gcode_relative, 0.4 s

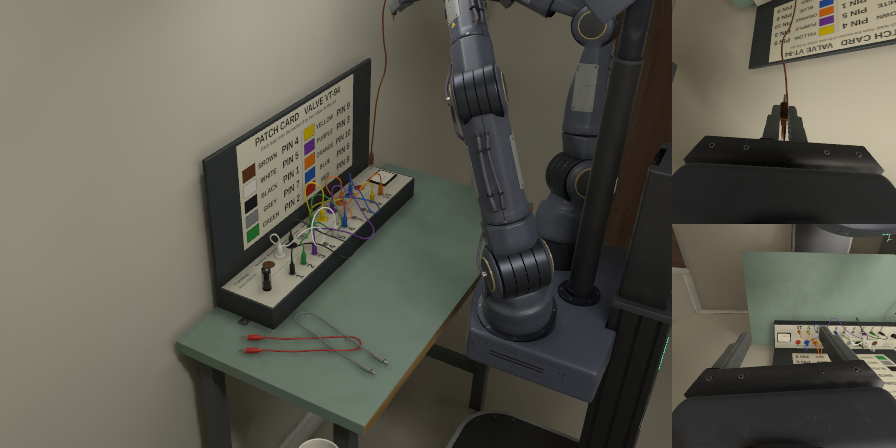R 393 -309 463, -1 0 -100, -10 100 0, 100. L 482 -97 624, 70 -33 -63, 42 91 0, 11. Base. Camera -248 1397 1110, 43 -73 -53, -86 -51 0

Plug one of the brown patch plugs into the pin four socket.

T1 G91 G1 X-0.3 Y0.2 Z0.1
T2 G91 G1 X-81.3 Y35.2 Z-14.4 A0.0 B0.4 C0.1 S0.0
